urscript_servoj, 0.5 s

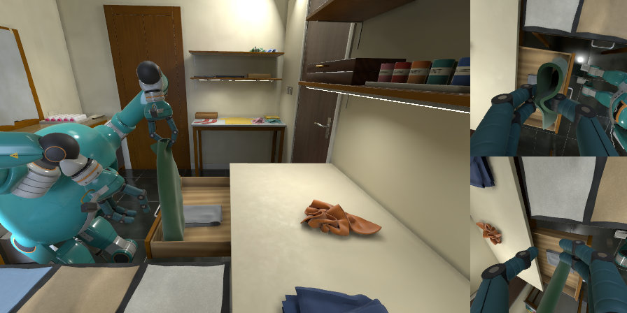R joints 79 132 -42 130 122 -49 -154, 436 -330 998, 48 26 -84, -87 0 -49, 32, tips 0 -25 145, 12 24 146, -12 24 146. L joints 157 31 -83 73 121 -97 85, 451 -95 1118, 14 -3 -99, -98 -14 -13, 0, tips 0 2 144, 12 -12 144, -12 -10 149. Torso joints 363. Base. Camera 700 -811 1347, -1 93 -36, 100 1 1
servoj([1.3778, 2.3010, -0.7250, 2.2730, 2.1315, -0.8622, -2.6951]) # right
rq_move(190) # right
set_thumb([0.000, -0.025, 0.145]) # right
set_index([0.012, 0.024, 0.146]) # right
set_middle([-0.012, 0.024, 0.146]) # right
servoj([2.7369, 0.5453, -1.4439, 1.2691, 2.1045, -1.6843, 1.4801]) # left
rq_move(255) # left
set_thumb([0.000, 0.002, 0.144]) # left
set_index([0.012, -0.012, 0.144]) # left
set_middle([-0.012, -0.010, 0.149]) # left
set_torso([0.363])
set_base([0.000, 0.000, 0.0000])

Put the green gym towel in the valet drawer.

rq_move(191) # right
servoj([2.6993, 0.5249, -1.4534, 1.1971, 2.0680, -1.6853, 1.4074]) # left
set_thumb([0.000, -0.024, 0.126]) # left
set_index([0.012, 0.002, 0.138]) # left
set_middle([-0.012, 0.018, 0.134]) # left
